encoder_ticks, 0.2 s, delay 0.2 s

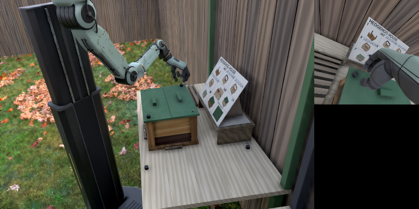R joints -98 27 78 -34 -90 65, 94 634 259, -1 2 -100, 88 48 0, 32, tips 20 30 149, 30 81 150, 8 81 149, -13 48 79. Torso joints 825. Base. Camera 944 -545 897, -59 64 -49, 77 63 -9
928,2360,2935,1662,1027,2793,32,20,30,149,30,81,150,8,81,149,-13,48,79,825,0,0,2048

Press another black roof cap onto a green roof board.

935,2220,3157,1646,927,2781,31,20,31,149,31,81,150,8,81,149,-13,48,79,825,0,0,2048
